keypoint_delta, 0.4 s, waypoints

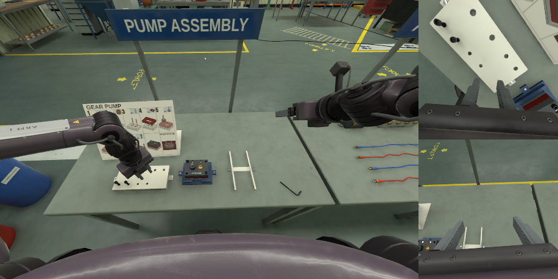R 280 308 358, -8 71 70, 99 0 12, 92. L -275 560 258, 0 100 0, 68 0 73, 32. Base. Camera 675, 0 78 62, 100 0 0

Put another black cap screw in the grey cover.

R500500500499501500499501500 L435504494460499513541499486 B500500500
